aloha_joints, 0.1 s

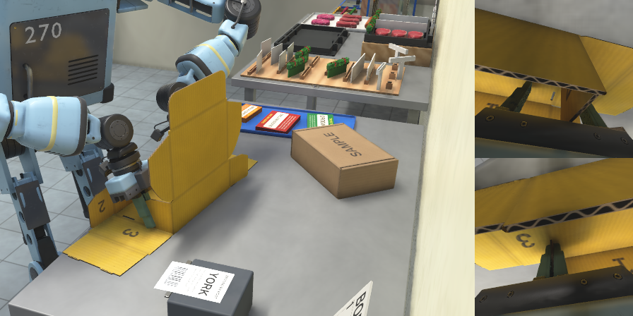R joints 81 25 -103 95 -140 61 -108, 489 -73 18, 41 11 -91, -26 96 0, 3. L joints 89 31 -118 110 -142 70 -67, 422 152 18, 39 10 -91, -23 97 0, 80. Torso joints 489. Base. Camera 1293 -691 659, -60 67 -44, 73 68 2
[1.555, 0.538, -2.055, 1.926, -2.475, 1.230, -1.178, 0.72, 1.409, 0.439, -1.791, 1.658, -2.441, 1.056, -1.888, 0.02, 0.489, 0.000, 0.000, 0.000]

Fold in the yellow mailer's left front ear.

[1.545, 0.530, -2.065, 1.911, -2.489, 1.232, -1.173, 0.67, 1.433, 0.424, -1.788, 1.638, -2.359, 1.072, -1.941, 0.03, 0.488, 0.000, 0.000, 0.000]
